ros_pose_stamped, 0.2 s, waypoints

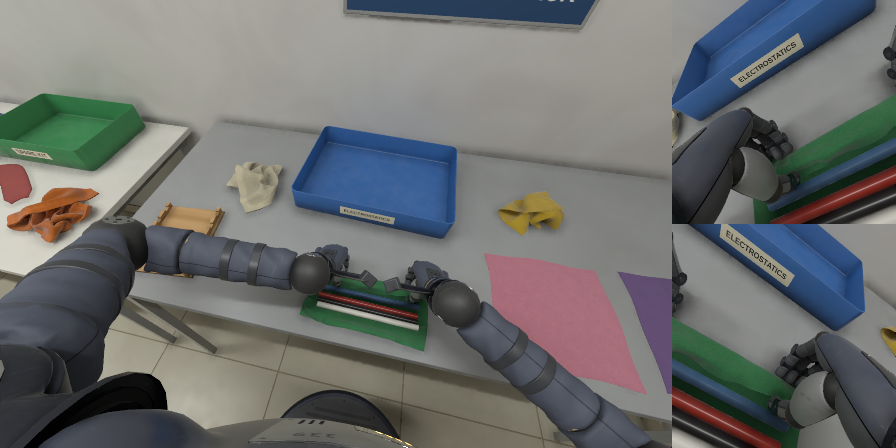R 432 -117 17, 1 12 -99, 100 -4 0, 24, tips 15 27 124, 21 66 125, 4 66 125, -12 67 122, -28 68 109. L 441 57 16, -1 -12 -99, -100 4 0, 24, tips 15 -28 125, 21 -67 126, 4 -66 125, -13 -67 121, -28 -68 109. Base. Head 10 52. Camera 124 13 641, 60 11 -79, 17 -98 0
right_pose: {position: {x: 0.4320, y: -0.1168, z: 0.0175}, orientation: {x: -0.720, y: -0.691, z: -0.043, w: 0.041}}
right_gripper: {position: 0.0242}
right_thumb: {thumb_x: 0.0146, thumb_y: 0.0271, thumb_z: 0.1242}
right_index: {index_x: 0.0212, index_y: 0.0663, index_z: 0.1252}
right_middle: {middle_x: 0.0038, middle_y: 0.0663, middle_z: 0.1254}
right_ring: {ring_x: -0.0125, ring_y: 0.0667, ring_z: 0.1218}
right_little: {little_x: -0.0277, little_y: 0.0684, little_z: 0.1093}
left_pose: {position: {x: 0.4410, y: 0.0566, z: 0.0162}, orientation: {x: 0.691, y: -0.721, z: 0.040, w: 0.042}}
left_gripper: {position: 0.0237}
left_thumb: {thumb_x: 0.0149, thumb_y: -0.0276, thumb_z: 0.1246}
left_index: {index_x: 0.0214, index_y: -0.0666, index_z: 0.1256}
left_middle: {middle_x: 0.0039, middle_y: -0.0660, middle_z: 0.1252}
left_ring: {ring_x: -0.0128, ring_y: -0.0669, ring_z: 0.1215}
left_little: {little_x: -0.0277, little_y: -0.0685, little_z: 0.1092}
base: {forward: 0.0000, left: 0.0000, turn_left: 0.000}
head: {pan: 0.175, tilt: 0.909}

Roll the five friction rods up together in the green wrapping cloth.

right_pose: {position: {x: 0.4322, y: -0.1168, z: 0.0176}, orientation: {x: -0.720, y: -0.691, z: -0.044, w: 0.041}}
right_gripper: {position: 0.0000}
right_thumb: {thumb_x: 0.0172, thumb_y: 0.0494, thumb_z: 0.1179}
right_index: {index_x: 0.0202, index_y: 0.0546, index_z: 0.1220}
right_middle: {middle_x: 0.0038, middle_y: 0.0591, middle_z: 0.1232}
right_ring: {ring_x: -0.0125, ring_y: 0.0607, ring_z: 0.1218}
right_little: {little_x: -0.0279, little_y: 0.0615, little_z: 0.1094}
left_pose: {position: {x: 0.4410, y: 0.0565, z: 0.0158}, orientation: {x: 0.690, y: -0.721, z: 0.038, w: 0.048}}
left_gripper: {position: 0.0000}
left_thumb: {thumb_x: 0.0171, thumb_y: -0.0498, thumb_z: 0.1176}
left_index: {index_x: 0.0204, index_y: -0.0558, index_z: 0.1223}
left_middle: {middle_x: 0.0040, middle_y: -0.0608, middle_z: 0.1239}
left_ring: {ring_x: -0.0128, ring_y: -0.0609, ring_z: 0.1215}
left_little: {little_x: -0.0277, little_y: -0.0625, little_z: 0.1092}
base: {forward: -0.0006, left: 0.0000, turn_left: 0.000}
head: {pan: 0.177, tilt: 0.909}
